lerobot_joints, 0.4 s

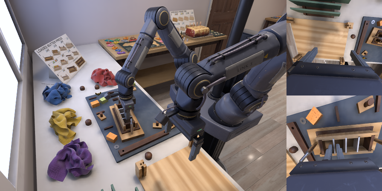R joints -22 46 -13 94 -14 46 29, 495 -113 889, 0 0 -100, -13 -99 0, 13. L joints -7 20 -5 90 -19 72 9, 471 251 1064, 0 0 -100, 0 -100 0, 110. Torso joints 529. Base. Camera 743 493 1486, -40 -71 -58, -88 48 2
{"right_j1.pos": -21.7, "right_j2.pos": 46.1, "right_j3.pos": -13.5, "right_j4.pos": 94.1, "right_j5.pos": -13.8, "right_j6.pos": 45.7, "right_j7.pos": 29.2, "right_grip.pos": 12, "left_j1.pos": -7.4, "left_j2.pos": 20.1, "left_j3.pos": -5.0, "left_j4.pos": 89.7, "left_j5.pos": -19.3, "left_j6.pos": 72.2, "left_j7.pos": 8.9, "left_grip.pos": 100, "t1.pos": 529.1, "forward.pos": 0.0, "left.pos": 0.0, "turn_left.pos": 0.0}

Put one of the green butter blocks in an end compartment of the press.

{"right_j1.pos": -13.0, "right_j2.pos": 40.5, "right_j3.pos": -12.2, "right_j4.pos": 92.4, "right_j5.pos": -15.9, "right_j6.pos": 50.1, "right_j7.pos": 14.3, "right_grip.pos": 45, "left_j1.pos": -7.4, "left_j2.pos": 20.1, "left_j3.pos": -5.0, "left_j4.pos": 89.6, "left_j5.pos": -19.3, "left_j6.pos": 72.2, "left_j7.pos": 8.9, "left_grip.pos": 100, "t1.pos": 529.1, "forward.pos": 0.1, "left.pos": 0.1, "turn_left.pos": 0.0}
